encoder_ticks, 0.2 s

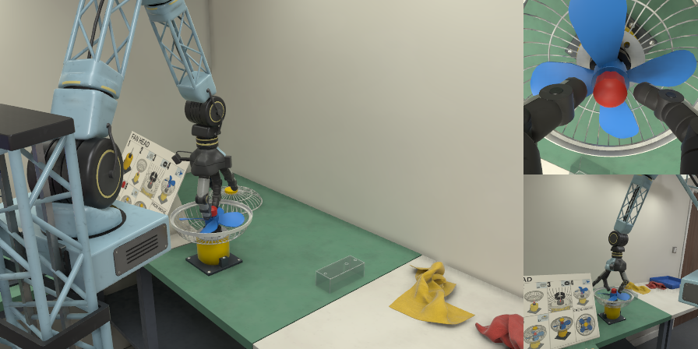R joints -21 29 -12 130 15 22 -24, 542 81 175, 0 -1 -100, 94 34 0, 44, tips 0 -35 176, 30 121 160, 0 32 178, -30 125 157. Torso joints 605. Base. Camera -569 -858 807, 77 53 -35, 56 -83 -2
1814,2379,1907,3523,2217,2304,1778,44,0,-35,176,30,121,160,0,32,178,-30,125,157,605,0,0,2048

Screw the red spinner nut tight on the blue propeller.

1895,2373,1993,3525,2124,2295,1563,45,0,-36,176,30,125,156,0,32,178,-30,124,157,605,0,0,2048
